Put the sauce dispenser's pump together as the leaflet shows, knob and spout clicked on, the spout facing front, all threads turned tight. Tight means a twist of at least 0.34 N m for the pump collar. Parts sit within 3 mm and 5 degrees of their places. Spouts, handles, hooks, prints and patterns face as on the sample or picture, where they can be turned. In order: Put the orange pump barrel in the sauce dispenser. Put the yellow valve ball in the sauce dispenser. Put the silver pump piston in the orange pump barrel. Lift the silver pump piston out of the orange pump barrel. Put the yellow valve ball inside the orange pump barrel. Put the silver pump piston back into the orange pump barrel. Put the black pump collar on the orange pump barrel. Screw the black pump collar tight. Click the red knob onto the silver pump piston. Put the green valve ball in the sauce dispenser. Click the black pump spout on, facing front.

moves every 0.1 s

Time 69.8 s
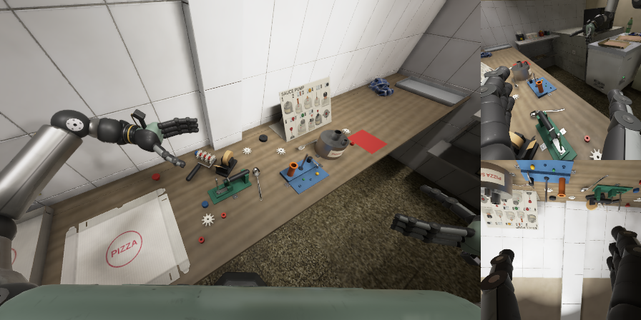C549 R617602294449536578419511442126t500425645i523574647m500574647r477574647e632504226 L461585341599513492490516402126t500576645i523426647m500426647r477426647e371586271

R500499499 L500499499
B500497503
B498489512
B497477524
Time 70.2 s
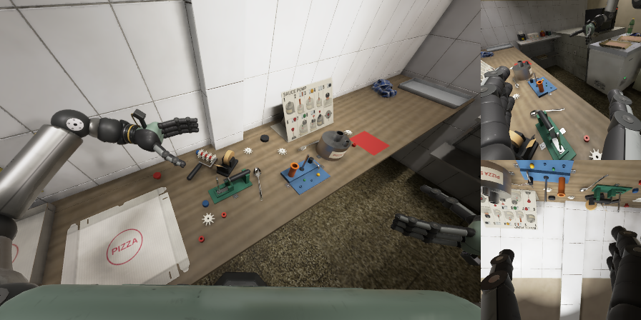C549 R618602294449536578419511442126t500425645i523574647m500574647r477574647e632503225 L461585341599513492490515402126t500576645i523426647m500426647r477426647e372586273

B496466535
L506498497 B495457545
B494448554
B494442560
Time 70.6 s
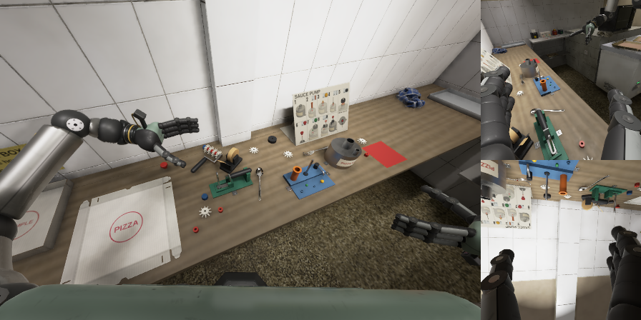C549 R618602295449536578419511442126t500425645i523574647m500574647r477574647e630504224 L461585341599513492490516402126t500576645i523426647m500426647r477426647e369586275

R500500499 B494439563
B494437566
B494437566
B494440564
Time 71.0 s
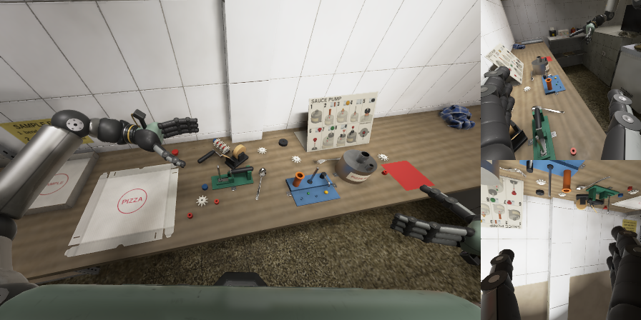C549 R617602295449536578419511442126t500425645i523574647m500574647r477574647e629504224 L461585341599513492490515402126t500576645i523426647m500426647r477426647e369586276

B494444559
B495450552
B495458544
B496469534
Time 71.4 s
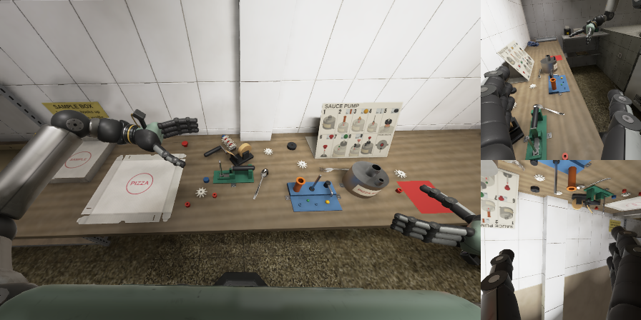C549 R617603295449536578419511442126t500425645i523574647m500574647r477574647e631503227 L460585341599514492490516402126t500576645i523426647m500426647r477426647e369586272

B497478524
B499490511
hold
hold
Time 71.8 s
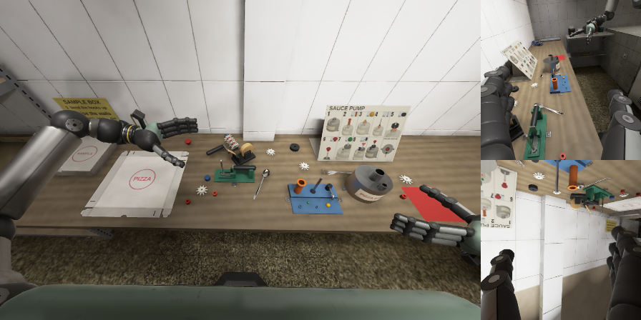C549 R617602294449536578419511442126t500425645i523574647m500574647r477574647e631503226 L460585341599513492490515402126t500576645i523426647m500426647r477426647e370586271

hold
hold
hold
Ri500501500r500501500
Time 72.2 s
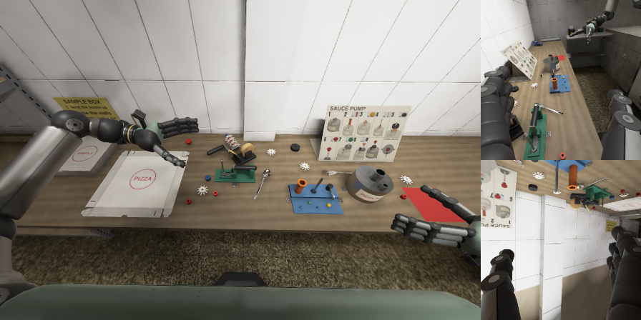C549 R617602294449536578419511442126t500425645i523574647m500574647r477574647e632503226 L461585341599513492490515402126t500576645i523426647m500426647r477426647e370586271

Ri500507497r500507497
Ri500516492r500516492
Ri500518490r500518490
Ri500519487r500519487
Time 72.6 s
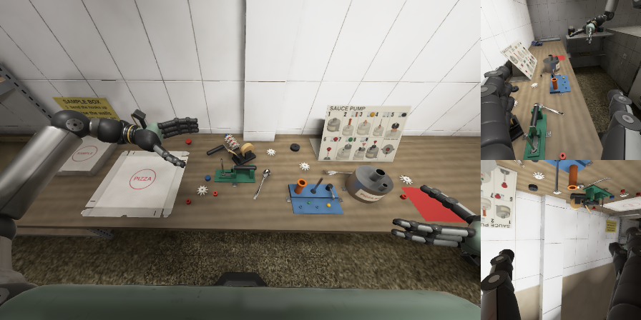C549 R617602294449536578419511442126t500425645i523587640m500574647r477587640e632504226 L461585341599513492490515402126t500576645i523426647m500426647r477426647e371586271

Ri500513491r500513491
Ri500510493r500510493
Ri500505496r500505496
hold
Rt500503500m500498500
R499500500t500506500m500494500
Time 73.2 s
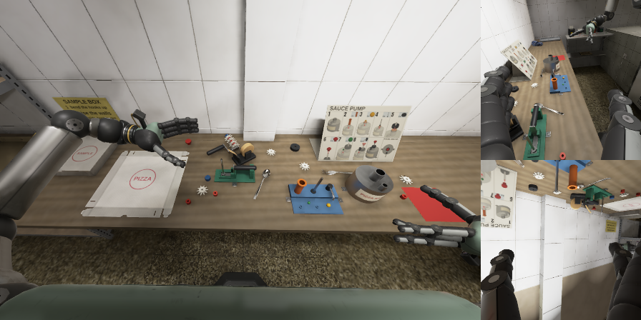C549 R617602294449536578419511442126t500425645i523601630m500574647r477601630e632504226 L461585341599513492490515402126t500576645i523426647m500426647r477426647e370586271

R498500500t500509500m500491500
Rt500510500m500490500
Rt500510500m500490500
Rt500508499m500490499
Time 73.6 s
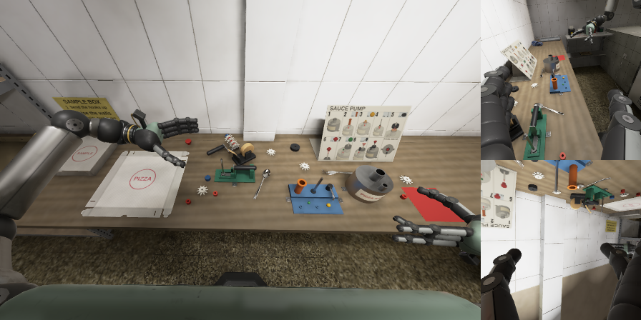C549 R617602295449536578419511442107t500437646i523601630m500561647r477601630e632504226 L461585341599513492490515402126t500576645i523426647m500426647r477426647e371586271

Rt500506499m500490499
Rt500506500m500490500
Rt500507500m500489500
R499499498t500508500m500489495
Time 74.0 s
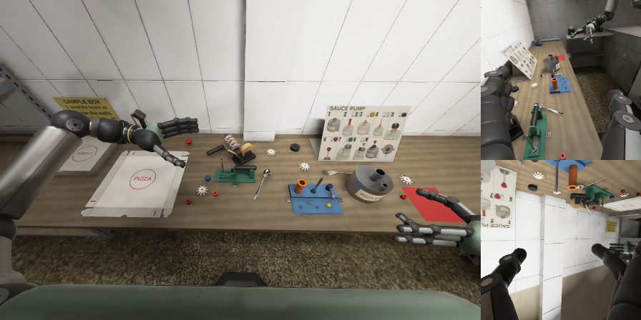C549 R617602295449536578419511442087t500444645i523601630m500548647r477601630e632504226 L461585341599513492490515402126t500576645i523426647m500426647r477426647e371586271

Rt500509500m500488490
Rt500509499m500494493
Rt500508496m500496493
Rt500509493m500497494
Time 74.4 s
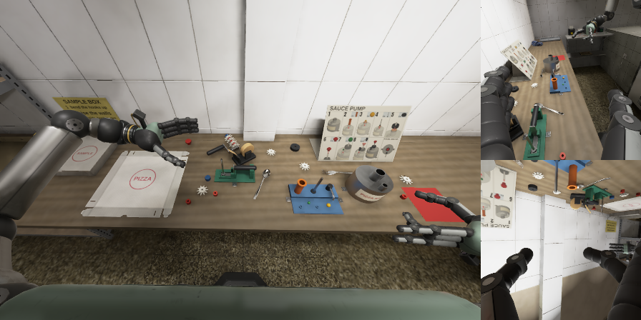C549 R617602294449536578419511442065t500453644i523601630m500536637r477601630e632503226 L461585341599513492490515402126t500576645i523426647m500426647r477426647e371586271

Rt500509491m500498496
Rt500506493m500499498
R499500501500501501500t500504494
R499503504499502503500t500502496
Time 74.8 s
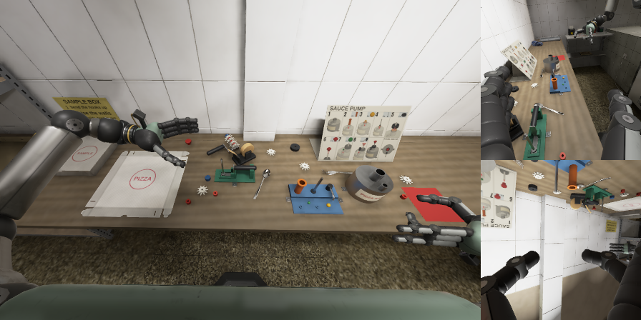C549 R617602295449536578419511443053t500463635i523601630m500534633r477601630e632504226 L461585341599513492490515402126t500576645i523426647m500426647r477426647e371586271

R498506508498504505500t500501500m500497500
R497509511497505507500t500503502i500499501m500491498r500499501
R496512515497507509500t500499499i500501499m500501500r500501499
R494514519496509511500t500499498
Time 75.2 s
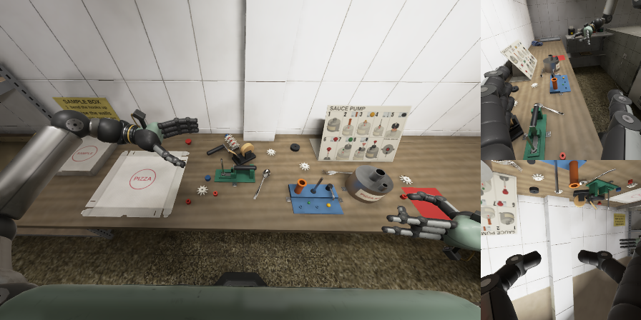C549 R616606299451534580415502447046t500465634i523601631m500529632r477601631e635509227 L461585341599513492490515402126t500576645i523426647m500426647r477426647e371586271

R493516522495510513500t500499498m500505501e512521506
R491517525494511515500i500502498r500502498e513525508
R489519527493512516500e512526506
R487520530493513519500e513532505
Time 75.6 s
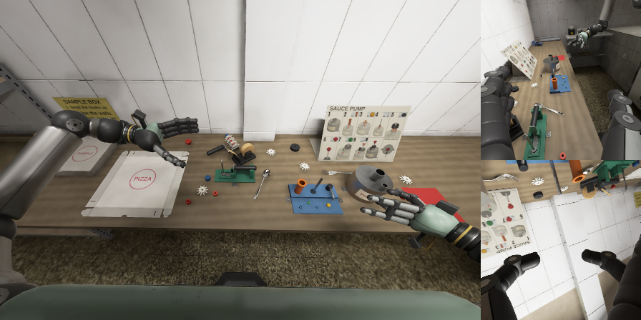C549 R612615312458531585410476465051t500465632i523601631m500534633r477601631e641519229 L461585341599513492490515402126t500576645i523426647m500426647r477426647e370586271

R485520532493515521500i500503497r500503497e513536506
R483520533492516522500e512538507
R480519533492516524500e510542509
R478518534492517525500
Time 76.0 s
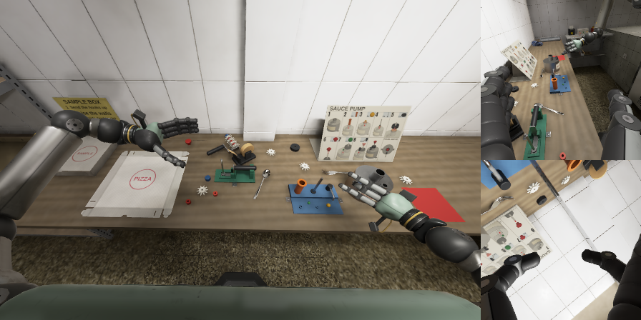C549 R605624327469528591419443490051t500465632i523601631m500534633r477601631e646537232 L461585341599513492490516402126t500576645i523426647m500426647r477426647e370586271

R476517534491518527500
R476513533491519527500
R475511531492519528500
R475508529493520529500
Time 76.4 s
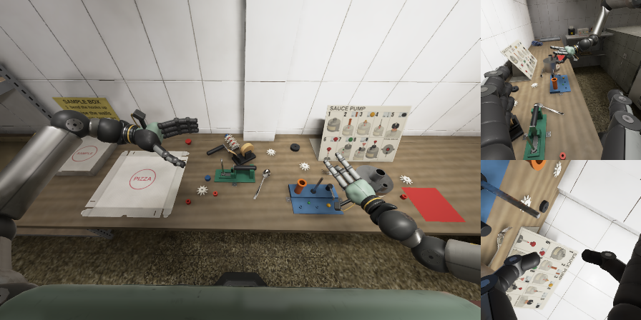C549 R594631342483530594450415518051t500465632i523601631m500534633r477601631e648558236 L461585340599513492490515402126t500576645i523426647m500426647r477426647e370586271

R475505528492521530500e493551510
R476502525492521531500
R478501521493522531500
R480497519494523530500e482550513
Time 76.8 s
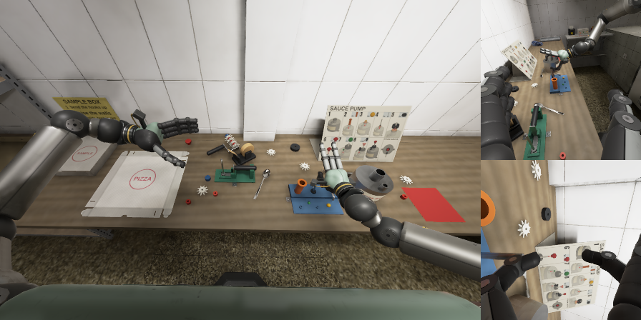C549 R585633353496535593495407535051t500465632i523601631m500534633r477601631e643579241 L461585340599513492490515402126t500576645i523426647m500426647r477426647e371586271

R481496516494524530500e478551512
R484495511494524529500e475547511
R487493507495524529500e473543511
R490493503495524528500
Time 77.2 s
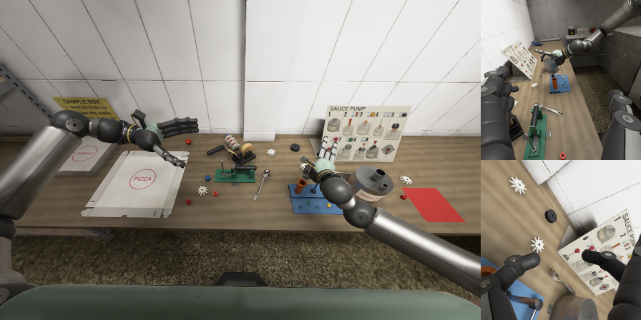C549 R578631359511546588549420535051t500465632i523601631m500534633r477601631e633600245 L461585340599513492490515402126t500576645i523426647m500426647r477426647e371586271

R492494500495525526500
R494494498495525525500
R495495495496524523500
R496496491496523521500e473521512
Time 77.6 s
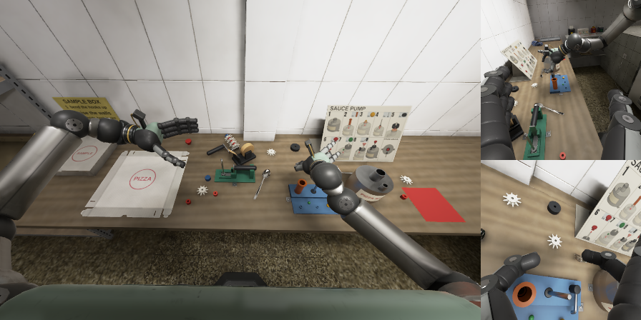C549 R574629359523561576588454510051t500465632i523601631m500534633r477601631e619615250 L461585340599513492490515402126t500576645i523426647m500426647r477426647e371586271

R498495490496522519500e469523508
R500498488495522518500e466524507
R499498487495521517500e469518508
R499498487495519515500e472515508
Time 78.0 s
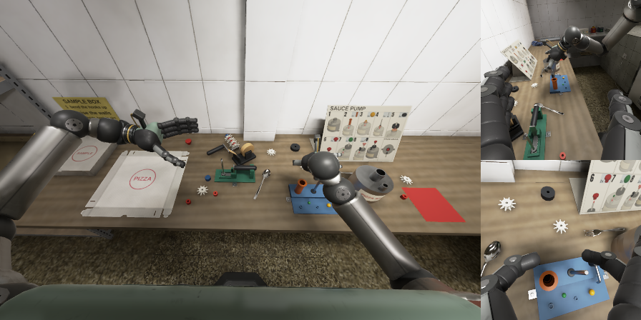C549 R573628355528571564596476485051t500465632i523601631m500534633r477601631e606625252 L461585340599513492490515402126t500576645i523426647m500426647r477426647e371586271

R499498487496517513500e475512507
R500499488496515510500e478511506
R500500489496513508500e481508506
R500500490497511507500e484506505
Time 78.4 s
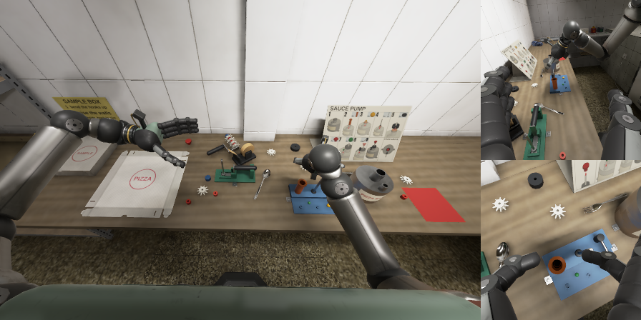C549 R573628349528581551592493461051t500465632i523601631m500534633r477601631e597629254 L461585340599513492490515402126t500576645i523426647m500426647r477426647e371586271

R500499492498508506500e488505503
R500499493498506504500e491503503
Re494501503
R501500498
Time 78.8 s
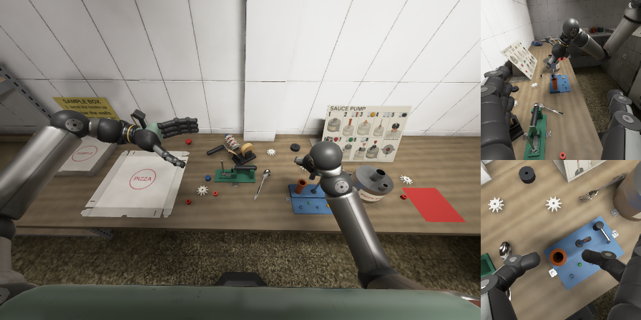C549 R572628346528584546588497452051t500465632i523601631m500534633r477601631e593631255 L461585340599513492490516402126t500576645i523426647m500426647r477426647e371586271

hold
R501500499500500500500
hold
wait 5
R501508498
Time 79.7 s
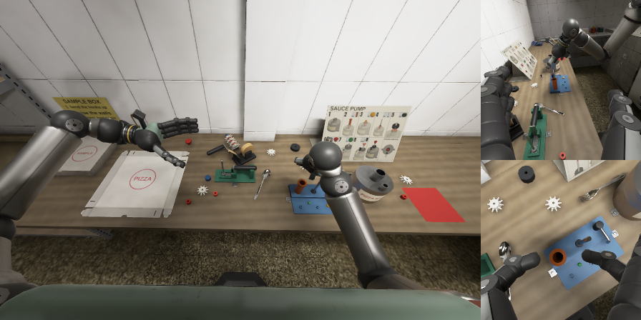C549 R572628346528584546588497452051t500465632i523601631m500534633r477601631e593631255 L461585340599513492490515402126t500576645i523426647m500426647r477426647e371586271

R500519498
R498529499
R497536499
R497539499
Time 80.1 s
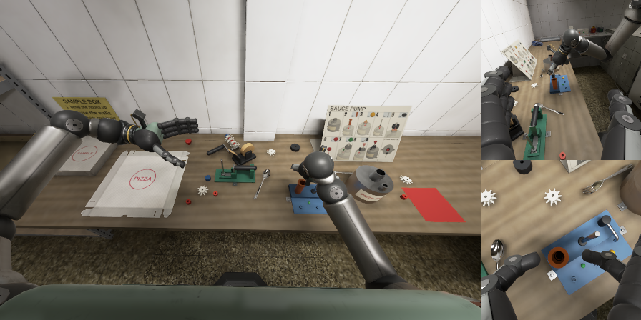C549 R572638346528584546588497452051t500465632i523601631m500534633r477601631e596631249 L461585340599513492490515402126t500576645i523426647m500426647r477426647e371586271

R498538498500500501500
R499531498
R499524499
R500519499
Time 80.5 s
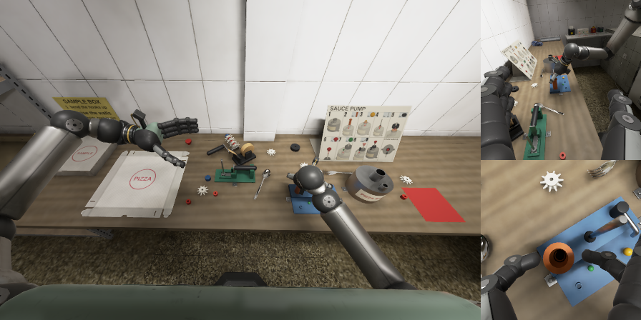C549 R570654346528584546588497452051t500465632i523601631m500534633r477601631e600630245 L461585340599513492490515402126t500576645i523426647m500426647r477426647e371586271

R500515499
R500508499
hold
hold
